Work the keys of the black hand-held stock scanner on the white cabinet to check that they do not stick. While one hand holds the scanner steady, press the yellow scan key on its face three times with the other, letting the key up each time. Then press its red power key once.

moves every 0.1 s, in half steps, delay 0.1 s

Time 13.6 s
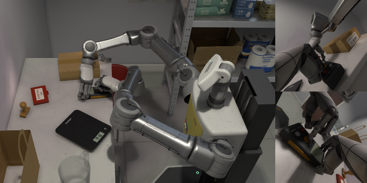C544 R448804556469594483521490403060t512513634i525590636m507590635r489583631e532759623 L469799559447582520577557471000t522453587i518447635m506453580r490457571e503737461

Rt501529495 L501478497
Rt501529495 L502492499
Rt501529495 L502514499
Rt501529495 L502524499e497524504
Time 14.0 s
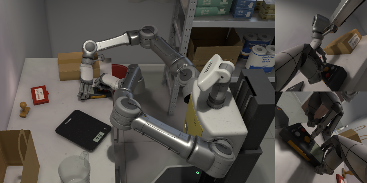C544 R448804556469594483521490403060t512513634i525590636m507590635r489583631e532759623 L469798559447582520577557471000t522453587i519449634m506453580r490457571e503736461

Rt501529495 L504518498e496524502
Rt501529495 L504502498e499510503
Rt501529495 L501486497
Rt501529494 L507474496
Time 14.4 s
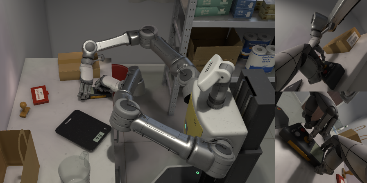C544 R448804556469594483521490403060t512513634i525590636m507590635r489583631e532759623 L469799559447582520577557471000t522453587i518448635m506453580r490457571e503738461

Rt501529495 L520470494i500502500
R504498498t501529495 L533478490i500501500
Rt501529495 L541492488
Rt501529494 L535502489i500499500
